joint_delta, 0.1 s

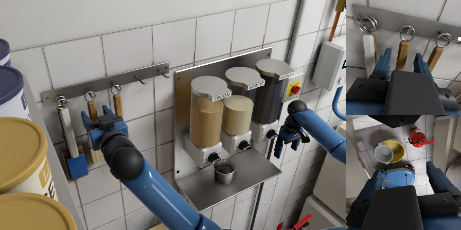R joints 0 45 57 0 -103 0, 683 -216 1011, 0 0 -100, 0 -100 0, 94. L joints 40 54 82 49 -58 -32, 738 574 1447, 100 0 0, 0 -100 0, 50. Torso joints 766. Camera 14 743 1947, 71 -41 -58, -49 -87 0

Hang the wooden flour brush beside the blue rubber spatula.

R500499502500499500500 L491514469499516490460
